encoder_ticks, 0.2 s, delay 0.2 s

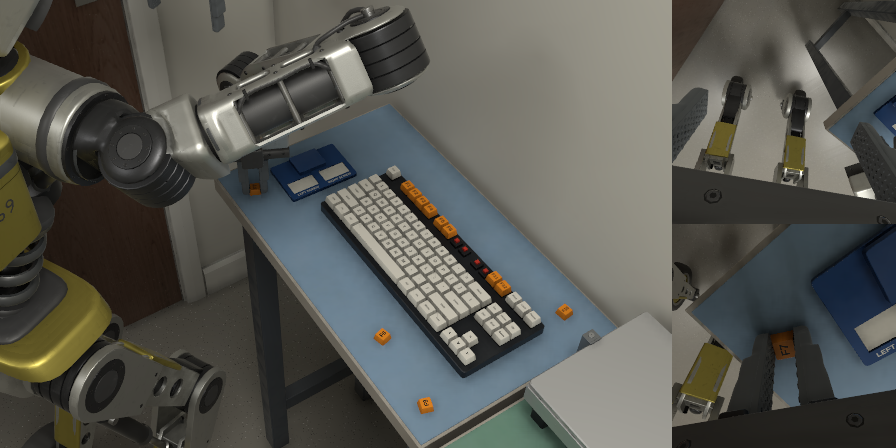R joints -61 137 40 136 -96 55 48, 297 -184 13, 0 0 -100, 60 -80 0, 17. L joints 102 13 -82 92 102 -101 80, 404 -3 206, 0 0 -100, 0 -100 0, 110. Torso joints 389. Base. Camera -493 -780 1025, 58 33 -75, 50 -87 0
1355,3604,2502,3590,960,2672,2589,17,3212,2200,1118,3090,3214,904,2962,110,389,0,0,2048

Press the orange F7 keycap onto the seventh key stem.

1442,3553,2518,3609,1057,2724,2664,11,3212,2199,1118,3090,3214,904,2962,110,389,0,0,2048
